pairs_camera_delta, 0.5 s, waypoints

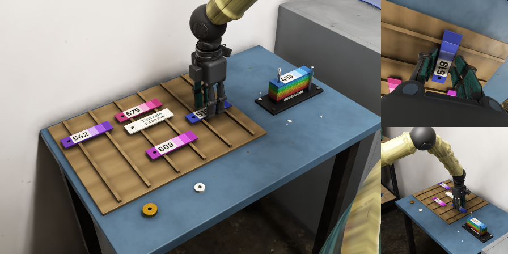R 49 -60 1135, 3 78 63, 55 51 -66, 43. Base. Camera 1500, -3 -77 -64

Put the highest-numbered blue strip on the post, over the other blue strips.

position x=+0 y=+5 z=+4 rotation rx=+0.1 ry=-0.1 rz=+0.1
